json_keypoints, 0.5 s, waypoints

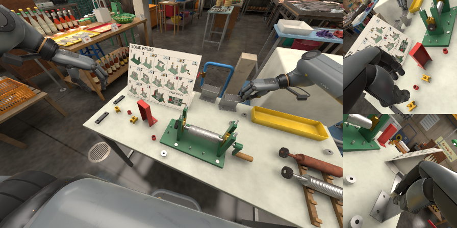R 647 -241 907, 10 32 -94, -10 95 31, 0, tips 16 40 122, 24 53 124, 6 53 124, -13 40 61. L 402 390 1040, 0 0 -100, -64 77 0, 32, tips 16 -22 123, 26 -71 125, 6 -71 125, -15 -71 121. Base. Head 14 50. Camera 125 19 1309, 62 16 -77, 25 -97 0
{"right": {"points": [634.7, -279.9, 1019.7, 647.8, -250.9, 903.5, 645.8, -232.0, 909.7], "thumb": [16.3, 40.1, 122.4], "index": [24.0, 53.1, 124.2], "middle": [5.6, 53.0, 124.4], "ring": [-13.2, 40.4, 61.2]}, "left": {"points": [401.9, 389.9, 1159.9, 384.9, 410.1, 1040.0, 418.4, 369.7, 1039.9], "thumb": [16.3, -22.4, 123.4], "index": [25.7, -71.5, 125.1], "middle": [5.6, -71.1, 124.6], "ring": [-14.8, -71.3, 121.4]}, "base": [0.0, 0.0, 0.000], "head": [0.250, 0.875]}

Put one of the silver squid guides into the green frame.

{"right": {"points": [635.1, -278.8, 1024.2, 648.3, -250.0, 908.0, 646.2, -230.9, 914.3], "thumb": [22.9, 77.1, 100.2], "index": [22.0, 31.1, 113.2], "middle": [5.6, 33.0, 111.3], "ring": [-13.2, 41.4, 57.3]}, "left": {"points": [401.8, 390.1, 1159.9, 384.7, 410.3, 1039.9, 418.4, 369.7, 1039.9], "thumb": [16.3, -22.5, 123.4], "index": [26.1, -72.1, 125.1], "middle": [5.6, -71.2, 124.6], "ring": [-14.8, -71.4, 121.4]}, "base": [0.0, 0.0, 0.001]}
